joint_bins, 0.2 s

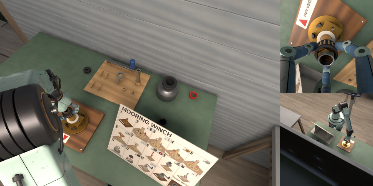R joints -50 29 105 -5 42 54, 307 382 148, -1 2 -100, 100 -1 -1, 42, tips 0 -30 146, 26 14 146, -25 14 146. Torso joints 303. Base. Camera 144 -36 867, 48 18 -86, 40 -92 4

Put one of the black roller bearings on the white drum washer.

129 138 130 127 116 129 49 128 128 128 127 128 128 127 127 129 128 128 128 128
